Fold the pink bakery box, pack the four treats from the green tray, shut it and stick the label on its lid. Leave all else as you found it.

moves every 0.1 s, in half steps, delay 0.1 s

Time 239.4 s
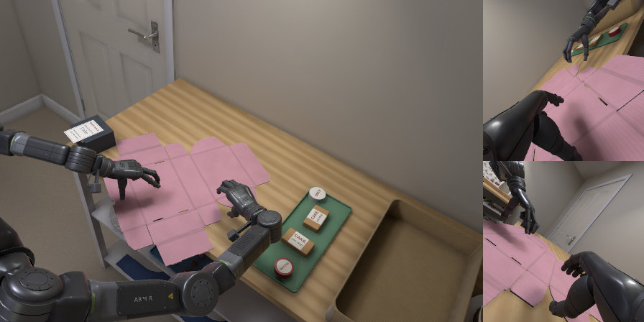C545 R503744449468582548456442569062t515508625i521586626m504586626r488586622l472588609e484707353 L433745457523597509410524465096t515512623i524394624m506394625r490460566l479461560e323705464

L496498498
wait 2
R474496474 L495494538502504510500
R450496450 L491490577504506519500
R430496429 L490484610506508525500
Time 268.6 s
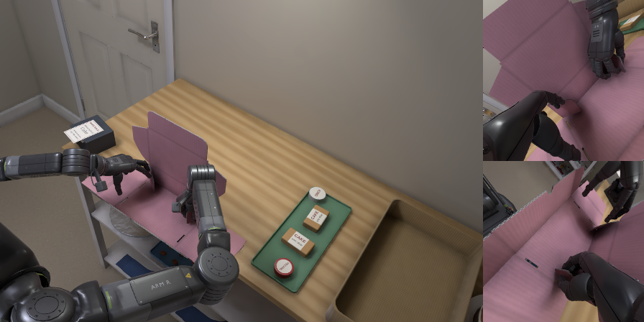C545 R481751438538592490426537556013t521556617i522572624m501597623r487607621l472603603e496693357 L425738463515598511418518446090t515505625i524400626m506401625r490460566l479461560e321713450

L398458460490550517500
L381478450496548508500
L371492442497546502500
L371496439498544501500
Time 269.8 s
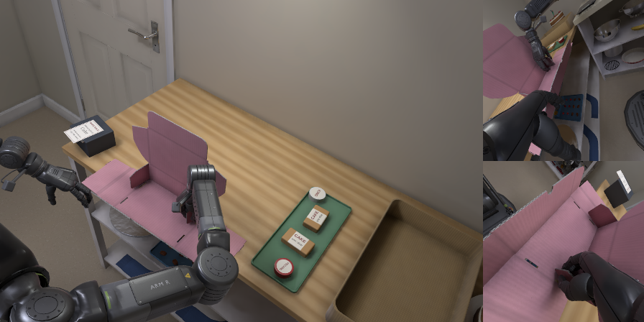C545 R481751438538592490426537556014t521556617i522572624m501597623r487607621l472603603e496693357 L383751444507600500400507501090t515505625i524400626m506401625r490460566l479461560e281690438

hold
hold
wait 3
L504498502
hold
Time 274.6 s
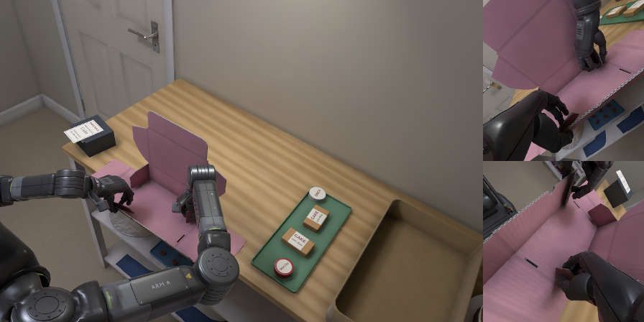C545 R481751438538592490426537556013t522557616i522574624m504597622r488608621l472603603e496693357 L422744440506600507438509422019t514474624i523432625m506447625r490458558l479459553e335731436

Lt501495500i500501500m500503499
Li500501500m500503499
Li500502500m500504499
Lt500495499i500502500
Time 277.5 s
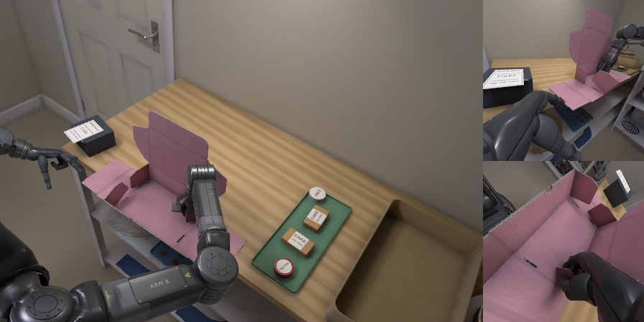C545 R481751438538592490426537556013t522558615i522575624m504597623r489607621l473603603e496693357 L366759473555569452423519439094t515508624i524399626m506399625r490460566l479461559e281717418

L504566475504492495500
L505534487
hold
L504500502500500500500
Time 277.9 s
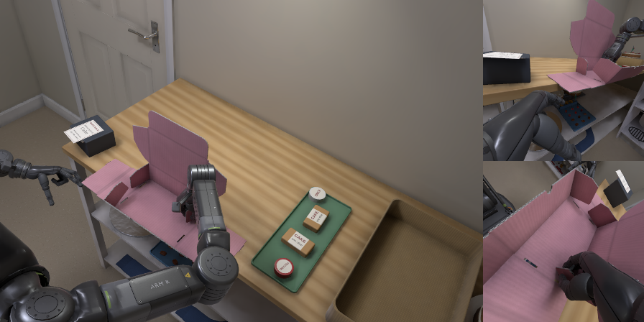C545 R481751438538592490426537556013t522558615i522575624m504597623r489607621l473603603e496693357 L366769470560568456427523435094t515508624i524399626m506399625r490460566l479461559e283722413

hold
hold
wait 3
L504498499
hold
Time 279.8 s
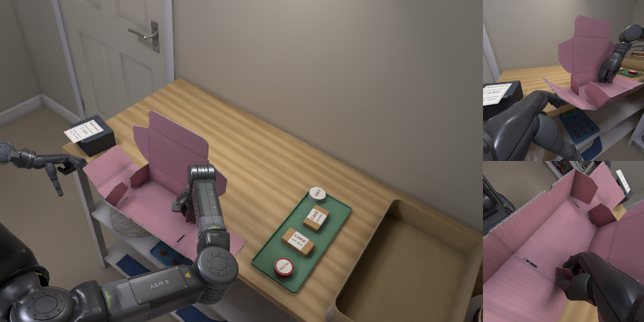C545 R481751438538592490426537556013t521558615i522575624m504597623r489607621l473603603e496693357 L382744462558576470433523430093t515508624i523400625m506399625r490460566l479461559e272698422

L534458483507490507500e498438536
L543458477510492507500e506508505
L555464471515490511500e524588478
L565466471519484513500i501499500e548630474
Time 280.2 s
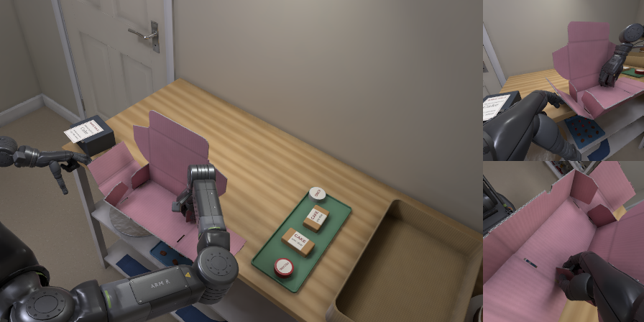C545 R481751438538592490426537556013t521558615i522575624m504597623r489607621l473603603e496693357 L389737458555581479436525428094t515508624i523399625m506399625r490460566l479461559e274698425

L570468470520482515500e571632486
L568478471519474513500
L565492474517460510500i501499500
L562502473516450506500
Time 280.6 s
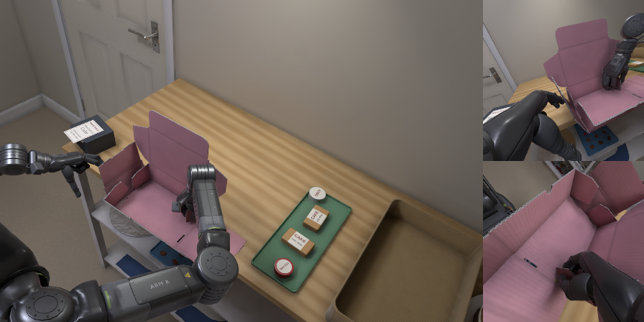C545 R481751438538592490426537556013t521558615i522575624m504597623r489607621l473603603e496693357 L401733452550587499447530420094t515508624i524398625m506399625r490460566l479461559e291725421

L562506473515446504500
L561508489517460503500i501500501
L559514510518480504500
L555514532516496506500i501501501
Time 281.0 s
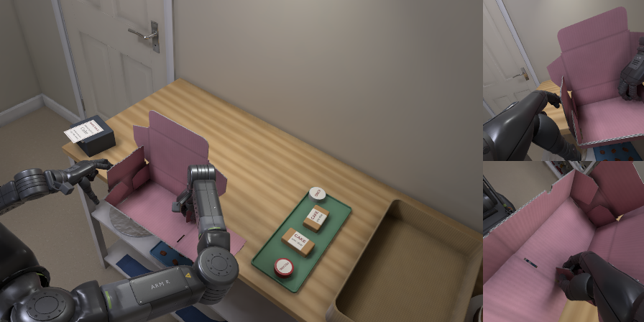C545 R481751438538592490426537556013t522558615i522575624m504597623r489607621l473603603e496693357 L412733451546586522470539413094t515508624i524398625m506399625r490460566l479461559e315742411

L552508542510506507500
L545504532506518513500
L536504513501532519500i500501500e505470563
L533508501497540527500t501498500e503460574
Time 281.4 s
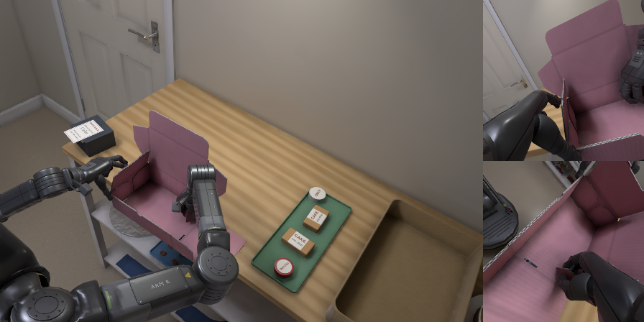C545 R481751438538592490426537556013t521558615i522575624m504597623r489607621l473603603e496693357 L420734456542588522458540419095t514510624i523400626m506399625r490460566l479461559e321740419

L533514499491540536500t501496501i501497499m500502500
L533520499487532544500t501491502i501497499m500504500r500500499l500500499
L529522499484522550500t501489503i501497500m500504501r500500497l500500497
L521510502474518557500t501493502i501497499l501500497
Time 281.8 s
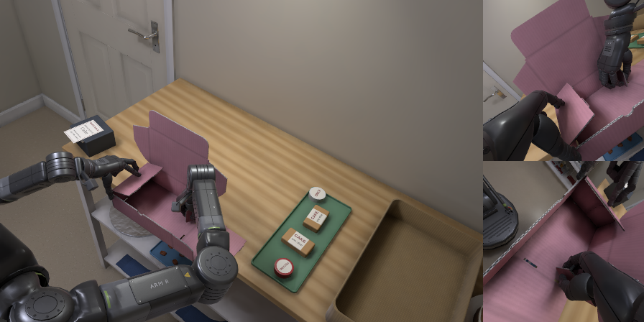C545 R481751438538592490426537556013t521558615i522575624m504596623r489607621l473603603e496693357 L424737455521597509434521428090t514507624i522401627m506402625r490460565l479461558e329733432

L514492502466516563500i501498499r500500497
L506486501470514551500t500498500m501501500r500500497l500499498
L502492499481508528500i500499500m501501500r500499498
Lt500504499m501497500r500500502l500500502
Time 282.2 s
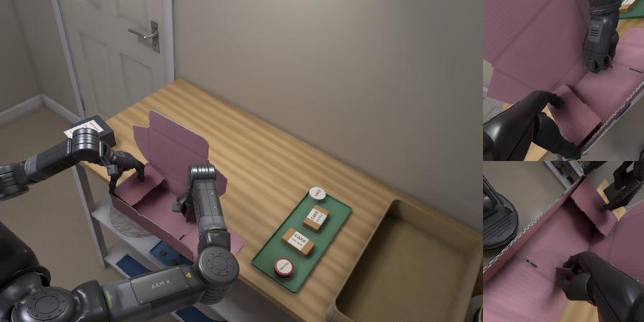C545 R481751438537592490426536556013t522558615i522575624m504597623r489607621l473603603e496693357 L424735455490599492427488433088t515503625i523399626m506401625r490460561l479460555e344725442

Ll500502503
Lr500501503
Ri500496500m500503501 L501504504498510501500t500496500i500502500m500505501r500500503l500500502
Rm499504501 L499504516498536504500m500505500
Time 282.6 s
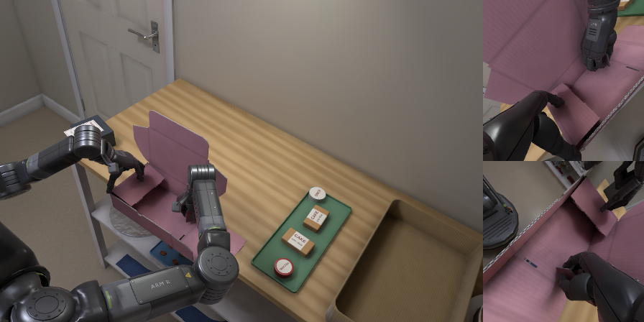C545 R481751438538592490426537556013t521558615i521576624m504597623r489607621l473603603e496693357 L424734455489599492426487435092t515506625i523399626m506400625r490461565l479462558e344725442

Rm499505500 L498504528496564505500i500502499m500505500
L497504534495578503500t500497499i501503499m500505500
Rm501504500 L499506533494580502500t500496500i501504500m500506501
Rt500510493 L501506529496578498500t500496500i500505500m500506501
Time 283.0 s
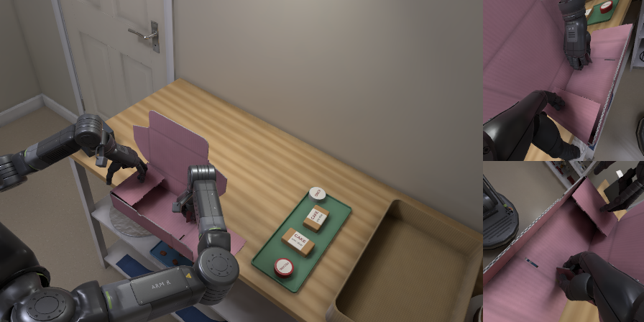C545 R481751438538592490426537556013t521558615i521576625m503598622r488608621l473603603e496693357 L423734460484599496405484475079t515500624i524403625m506409625r490460566l479461559e340720447

L505508524498574494500t500494500i500506500m500505500
L508510521500570490500m500505500
L508510519499566488500t500495500i500505500m500505500
L509510513497558490500t500495500i500506500m500505501
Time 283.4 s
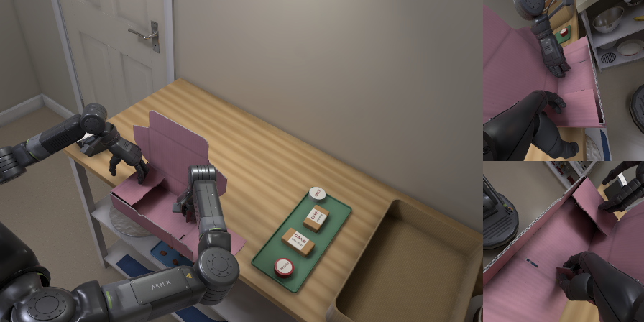C545 R481751438538592490426536556013t521559614i521577625m504598622r488608621l473603603e496693356 L424735464489599503403489522066t515494624i524410625m506418625r490460566l479461559e340716449

L510508507496548491500t500495500i500506500m500504501
L511508505496542491500t500496500i500505500m500504501
L510510503494538492500t500496500i500505500m500504500
L508510501493526490500t500496500i500505500m500504500
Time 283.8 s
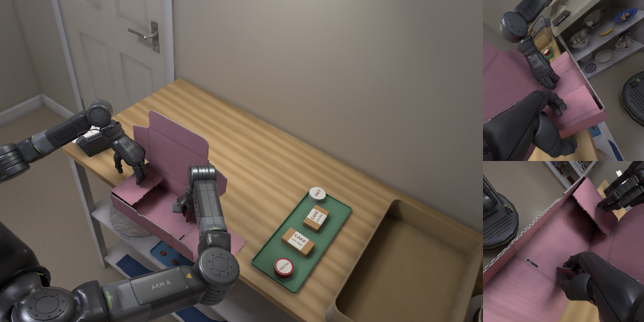C545 R481751438538592490426536556013t521559614i521577625m504598622r488608621l473603603e496693356 L426736465497600502414496550053t515489624i524417625m506426625r490460566l479461559e344714450

L507510500493512490500t500496500i500505500m501504501
L506512498493504490500t500496500i500505500m501503501
L506514498493502490500t500495500i500505500m500503501
L504516499496504491500t500495500i500505500m500503501
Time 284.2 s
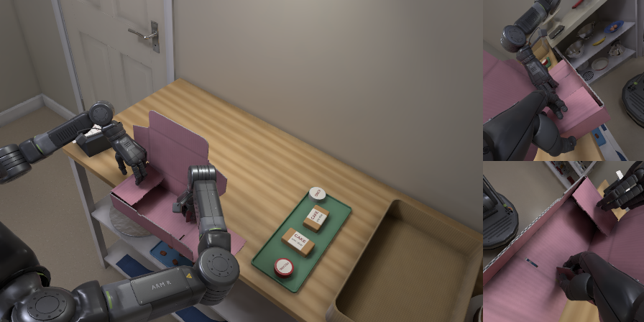C545 R481751438538592490426536556013t521559614i521577625m504598622r488608621l473603603e496693356 L427737464504600498417504556042t515484624i524423625m506432624r490460566l479461559e344716449

L503520500501502492500t500495500i500505500m500503501
L502524499506500491500t500495500i500505500m500503501
L499528498510500490500t500495500i500505500m500503501
L496530501514500492500t500495500i500505500
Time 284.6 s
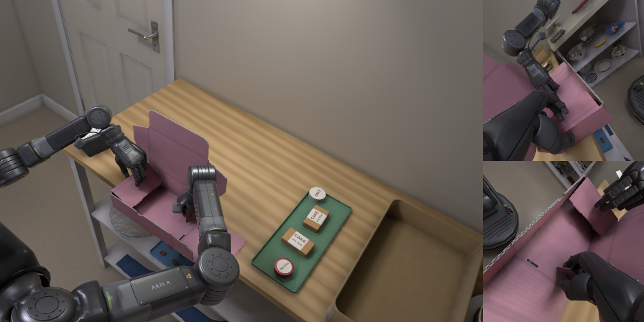C545 R481751438538592490426536556013t521559614i521577625m504598622r488608621l473603603e496693356 L427739464511599501418509557030t515478624i524429625m506438623r490460566l479461559e341719447

L496528501515498494500t500495500i500505500m500496502
L495526503518498494500t499500500i500505500
L495524503521498495500i500505500
L494522502522498497500t500497500i500501500m500501500
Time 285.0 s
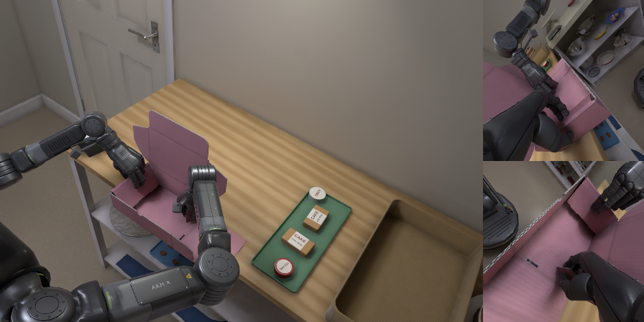C545 R481751438538592490426536556013t521559614i521577625m504598622r488608621l473603603e496693356 L427743464516598512419506558028t515477625i524434625m506434625r490460566l479461559e336721445

L494522502522496497500t501491498i499502499m500504498r500500498l500500499
L495520503519496499500r500500497l500500498
L495518503516496501500m500503499l501500497
L498516504512498504500i500503500r500500497
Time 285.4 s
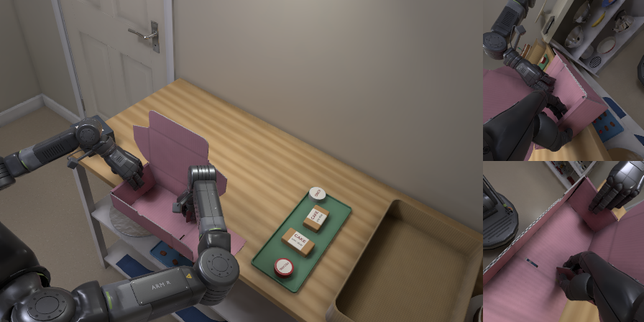C545 R481751438538592490426536556013t521559614i521577625m504598622r488608621l473603603e496693356 L426745464517595525418500557020t515470623i523434625m506437624r491460564l479461557e332723444

L498516504511496505500t500496500i500504500m500503500r500500497l501499498
L496516505509496506500t500495499i500504499l500499498
L496514505508496504500t500494499i500505499m500504499r500499497l500500498
Lt501493498i500506498m500505498l500500498
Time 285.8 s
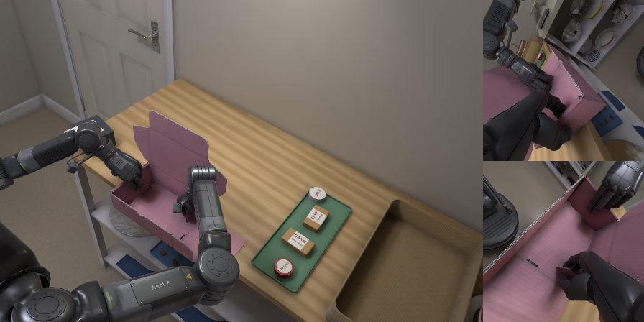C545 R481751437538592490426536556013t521559614i521577625m504598622r488609621l473603603e496693356 L426746465515594531417495555018t515469623i523435625m506437624r491460561l479460555e332723443

Lt501492498m500506498r499499498l500499498
Lt501491498r499499498l500499498
Li499506499r499499498l500499498
Rm501503503 Lt501490497m500506498r500499498
Rm501501503 Lt501488496i499508498m499508497r500499499
Rm502499503 Lt501487496r500499501l500500501
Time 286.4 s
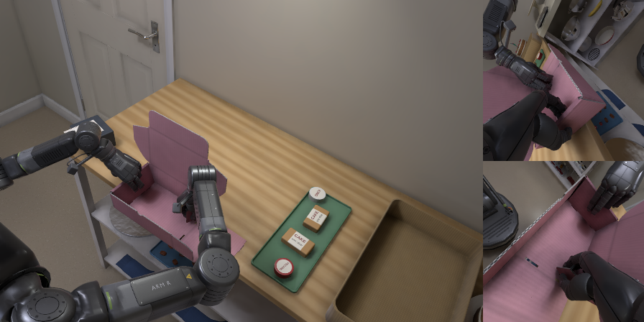C545 R481751438538592490426536556013t521559614i521577625m503598622r488608621l473603603e496693357 L426746465515594532417495555017t515468623i524436625m506437624r490458557l478459552e331723443

Rt500510493 L495512506497500500500t501486496i499509498m499509497r500500502
Rm503500503 L494510509493504493500t502485495i499510497m500510497
Rm503501503 L493508510489506488500t502484495l501500501
L493506510488506484500t502483494i498511496m500511495
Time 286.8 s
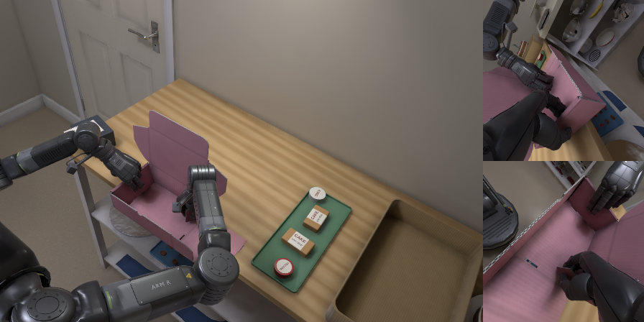C545 R481751438537592490425536556012t521559614i521577625m504596623r489607621l473603603e496693357 L426746465519594528418500557016t515467623i524436625m506437625r490458559l478459553e330724443

L493504507488506484500
L495502506488506484500t502483494i498513496m499512495
L495500506488508484500
L496498505488508484500t502482493i499514495m499513494r500500499
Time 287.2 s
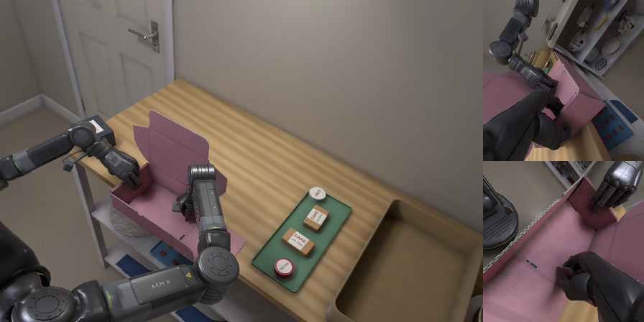C545 R481751438537592490425536556012t521559614i521577625m504596623r489606622l473603603e496693357 L425746465531593520421514560014t515465622i523435625m506437625r490458559l479459553e327726441

L497496507488506484500t502480493i498517495m500516493l500500499
L497496507487506482500t502479492i498518494m500517492
L496494505487506482500
L496494505489508481500t502477490i498518493m499517491r500499499
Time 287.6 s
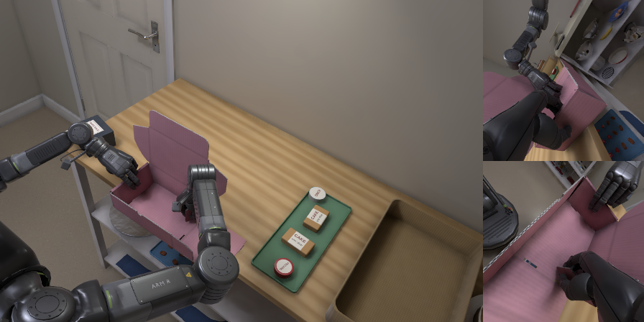C545 R481751438537592490425536556012t521559614i521577625m504596623r489606622l473603603e496693357 L425746465542590510427527562013t516465623i523436625m507438625r490458558l478459553e326727439

L498494504492506486500
Lt502475490i497519493m498518491
Lt502474489m497519490
hold
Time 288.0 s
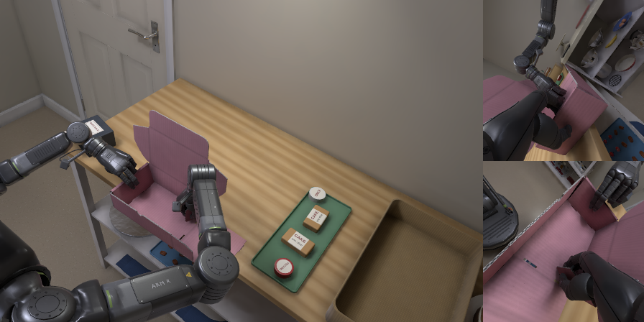C545 R481751438537592490425536556012t521559614i521577625m505596623r489606622l473603603e496693357 L425746466549587505431535563013t517465623i524437625m507438625r490457558l478459552e327728438

L500494503t502472487i497520492r500500499l500499499
Ri500496500m499505500 L500496503501498502500t502474489i498517493m500517491
L502498503507494510500t501481493i498514495m501514493r500499498
Rr499500500 L504500502514490520500t501486495i499512496m501512494l500500499
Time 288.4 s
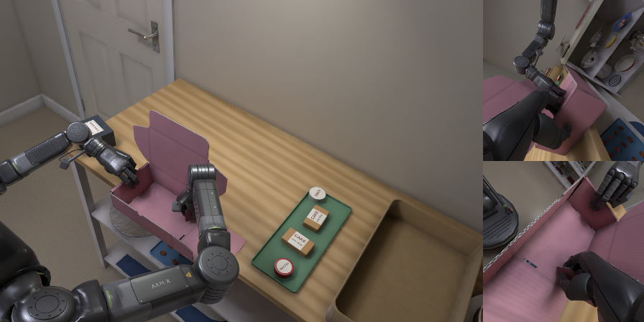C545 R481751438537592490426537556012t521560614i521578625m504596623r489607622l473603603e496693357 L425746465548588505430534563013t516465623i523437626m505439625r490457557l478458552e326728438

Rm499505500 L504502499517488524500t500489497i499510497m501510495
Rm500504500 L504506499519486526500t499491498i499509497m500509496
Rm501503500 L504510499517486527500t499492498i499508497m500508496
L503514500518488529500i499507498m499507497
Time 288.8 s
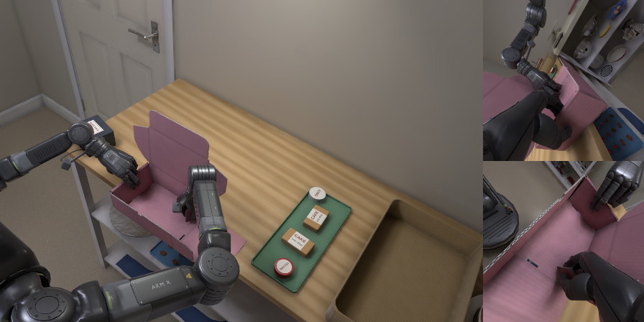C545 R481751438538592490426537556013t521560614i521578625m503598622r488608621l473603603e496693356 L425745465533593519422515560014t516468624i523438625m506440624r490457556l478458551e327725441

L504518502518488529500t499492497i499506498m500506497
L502520503516488526500i500505498m500505498
L499518506510492517500i500504499m500504499
hold
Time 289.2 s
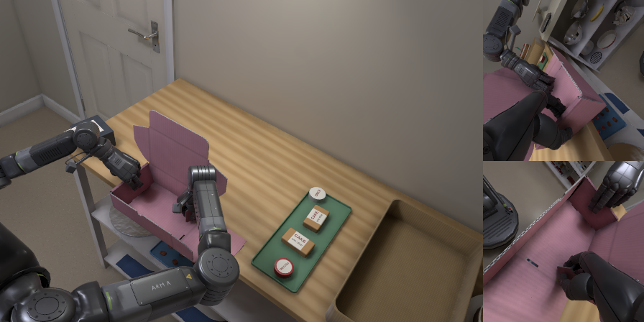C545 R481751437538592490426536556013t521560614i521579625m503598622r488609620l473603603e496693356 L426746464516594531417496555015t515470624i523439624m506440623r490457556l478458551e331723444

Li500503500
L496516508t500491498
Rm501502503 Li499505499
Rm501500503 Lt502479493i498510497m500510496r499501501l501500501
Rm502498504 Lt504467485i497517493m499516492
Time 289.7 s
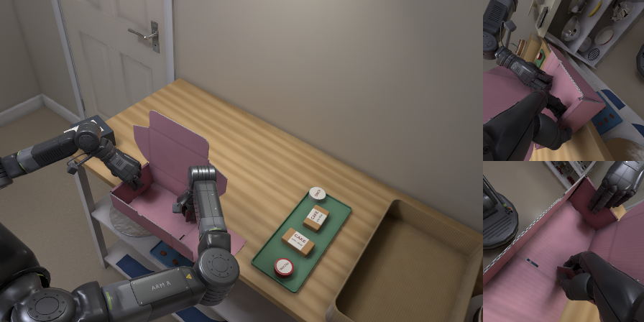C545 R481751438538592490426536556013t521560614i520579625m503598622r488608621l473603603e496693357 L426746465515594532417495555015t515469624i523438625m506439624r490457556l478458551e331723444

Rt500510493m503497504 L496514508497500500500t504465483i497518492m499518491
L493512507494502495500i498518493
Rm503499503 L494510509491504491500r500499499l500500499
L493508507491504491500m499519491
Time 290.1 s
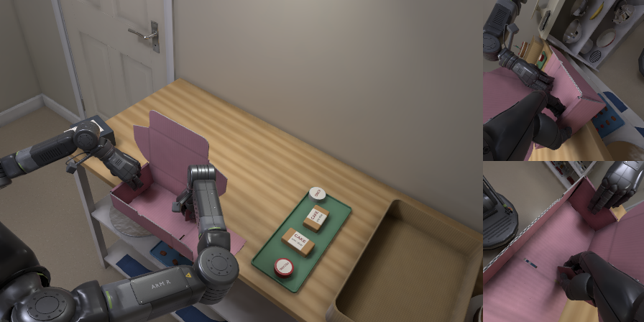C545 R481751438537592490425536556011t520561614i520579625m504595623r489606622l473603603e496693357 L425746465520594528418501557014t515467623i524438625m506439624r489457557l478458552e330723443

L495506506492506489500t504467484
L495506506492506489500
L496504505492506489500t503469485i496519492m498519490
L496502505490504490500
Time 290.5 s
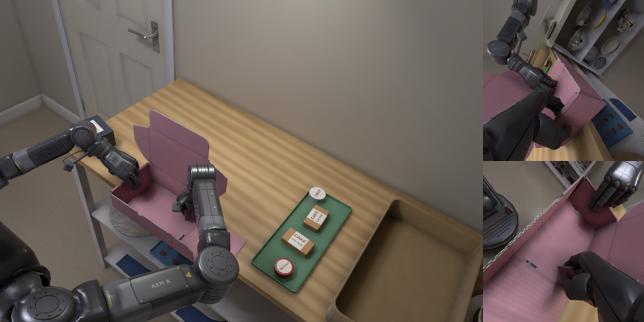C545 R481751438537592490426536556011t520561613i520579625m505595623r489606622l473603603e496693357 L425746465529593522420511560011t516465623i524438625m508440624r490457556l478458551e327724442

L496500505491506487500
L498498504491506487500
L498496501493504490500t503472487
Lt503472487i499516494m496518491
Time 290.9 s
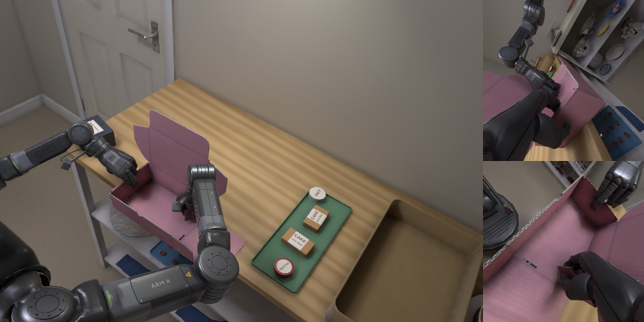C545 R481751438537592490425537556011t520561613i520579625m505595623r489606622l473603603e496693357 L424746466537592515424521561004t516461622i522443623m509443623r490457556l478458551e326725441

hold
hold
hold
Rm499505500l499502499 L503498500494500509500
Rm498508500l498503498 L506500501488498518500t501476489i497512495m497515491
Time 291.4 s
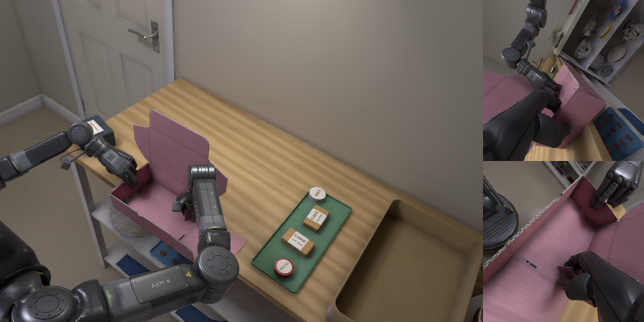C545 R481751438537592490425536556011t520561613i520579625m505595623r489606622l473603603e496693357 L424746466537592514424521561004t516462622i524443624m508443624r490457556l478458551e327725441

L507502503484498526500t501480492i497510496m497514493
Rm498508500l499501499 L507504503482498527500t500483493i498508496m498512493
Rt500510493m499507500l500501499 L508504504483498524500t501487495i499506497m500509495
Rm500505500 L509508506483496524500t502486495i499507497
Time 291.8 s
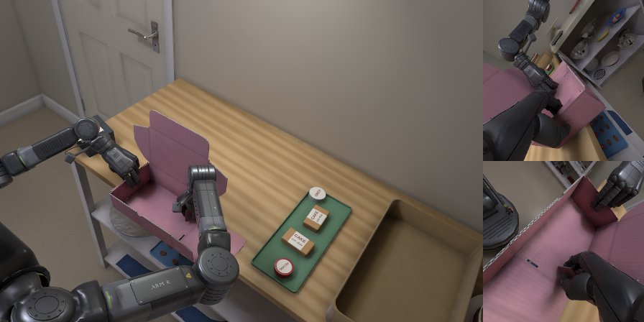C545 R481751438538592490426537556012t520561613i520579625m503598622r488608621l472603603e496693357 L425746465522597505420515559004t515463623i523443624m506444623r490457556l478458551e333721445

L506514505487498516500t502487495i499506498m499508496
L505520504490500510500t501488496m499508497
L502526503492500506500
L502532503493500505500i500505498
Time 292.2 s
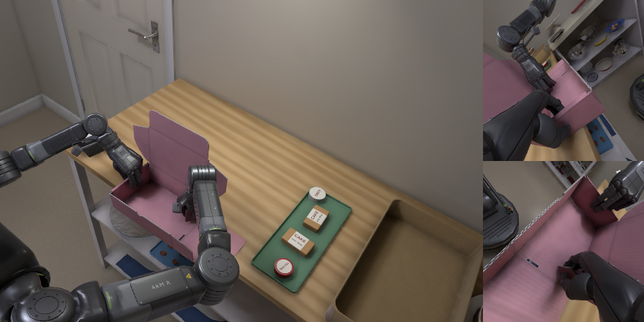C545 R481751437538592490426537556012t520561613i520580625m503598622r488609620l473601604e496693356 L425747466513599498419512557005t515463623i523444624m506444623r490457556l478458551e338719447

L503538505493498505500t502486495i499505498m500506498
L503544505492498506500
Lt502486495
L501544504492500506500
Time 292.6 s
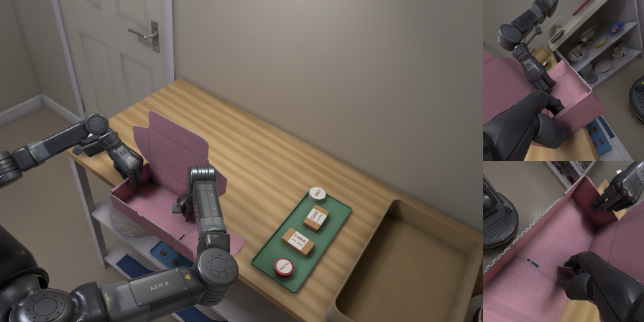C545 R481751437538592490426537556013t520561613i520580625m503599622r487609620l473601604e496693357 L425747465513599496419513557005t515464623i523444623m507445623r490456555l478458551e338719447

L501542504
hold
hold
Rm502500503 L503524508t501493498i500502499m500502499
Rm504497504 L503504508493500507500t499500500i500500501m500501500r500500501
